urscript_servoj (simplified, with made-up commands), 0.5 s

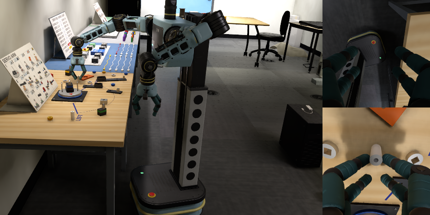R joints 87 61 -110 78 -82 66 24, 510 -388 42, 2 9 -100, -99 17 0, 16, tips 19 -16 131, 19 16 131, -19 15 131, -19 -15 131. L joints 30 121 -54 123 115 -62 162, 280 437 136, -6 -17 -98, 94 -34 0, 54, tips 19 35 131, 19 -35 131, -19 -35 131, -19 35 131. Torso joints 702. Base. Camera 627 1693 674, -29 -88 -37, -96 29 6
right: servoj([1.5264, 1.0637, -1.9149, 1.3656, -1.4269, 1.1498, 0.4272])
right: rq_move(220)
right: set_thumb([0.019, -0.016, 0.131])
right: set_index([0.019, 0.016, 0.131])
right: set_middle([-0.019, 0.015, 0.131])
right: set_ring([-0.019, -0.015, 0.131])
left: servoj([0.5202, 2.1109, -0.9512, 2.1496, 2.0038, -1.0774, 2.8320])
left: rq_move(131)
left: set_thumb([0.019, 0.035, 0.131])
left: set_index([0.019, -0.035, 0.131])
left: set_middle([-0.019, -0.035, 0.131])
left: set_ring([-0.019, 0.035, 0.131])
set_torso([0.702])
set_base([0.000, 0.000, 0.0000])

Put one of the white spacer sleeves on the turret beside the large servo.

right: servoj([1.5622, 1.0737, -1.9032, 1.4028, -1.4323, 1.1948, 0.4227])
right: rq_move(255)
right: set_thumb([0.019, -0.007, 0.128])
right: set_index([0.019, 0.002, 0.126])
right: set_middle([-0.019, 0.002, 0.126])
right: set_ring([-0.019, -0.003, 0.126])
left: set_index([0.019, -0.035, 0.132])
left: set_middle([-0.019, -0.035, 0.132])
left: set_ring([-0.019, 0.035, 0.132])
set_base([0.000, 0.000, 0.0006])
